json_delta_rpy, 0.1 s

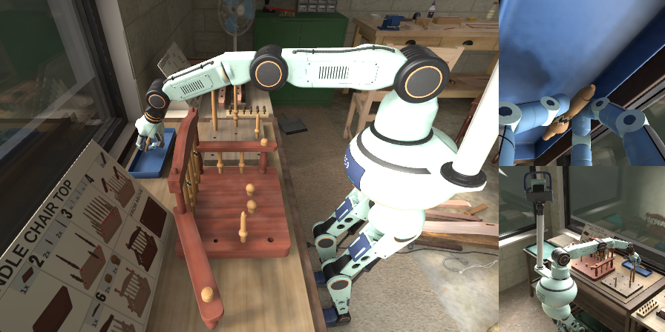R 790 -174 58, 43 -20 -88, 90 10 42, 5, tips 0 -21 145, 5 2 147, -5 2 147. Base. Camera 439 707 633, -3 -79 -61, -100 3 1

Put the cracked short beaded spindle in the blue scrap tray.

{"arm": {"position": {"x": -0.1, "y": -0.1, "z": -5.1}, "grip": 0.15}}
